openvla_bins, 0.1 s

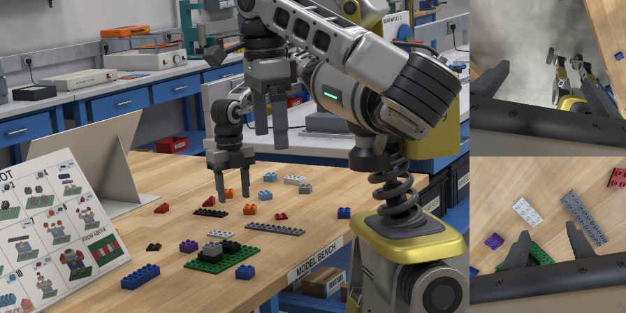R -2 95 1917, 8 97 22, 90 -17 41, 54. L 56 -35 1216, 8 97 23, -21 -21 96, 110. Base. Camera 628, -8 -97 -23

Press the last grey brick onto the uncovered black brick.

136 124 145 129 138 130 126 128 128 128 128 128 128 255 128 128 128
